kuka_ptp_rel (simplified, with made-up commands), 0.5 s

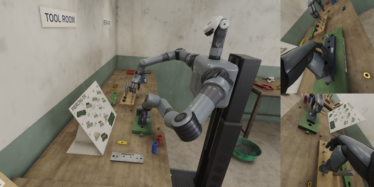R joints 44 90 -57 99 127 -53 -65, 518 -359 110, 1 0 -100, 36 93 0, 68, tips 17 5 123, 27 88 125, 6 89 125, -16 89 121. L joints 40 58 -74 129 35 -48 31, 420 19 49, 0 1 -100, -53 85 0, 34, tips 17 -11 111, 27 -80 112, 6 -44 75, -13 -41 66. Torso joints 685. Base. Camera 385 976 633, 7 -92 -38, -99 -10 6

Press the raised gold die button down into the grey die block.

R: PTP_REL {A1 0.08, A2 -0.18, A3 0.00, A4 -0.27, A5 -0.02, A6 -0.17, A7 -0.02}
R: GRIP(67.7)
L: PTP_REL {A1 -0.49, A2 -0.44, A3 -0.32, A4 -0.86, A5 -0.59, A6 0.54, A7 -0.18}
L: GRIP(37.4)
L: SET_thumb({thumb_x -0.2, thumb_y -0.6, thumb_z 1.0})
L: SET_index({index_x 0.0, index_y -1.2, index_z 0.8})
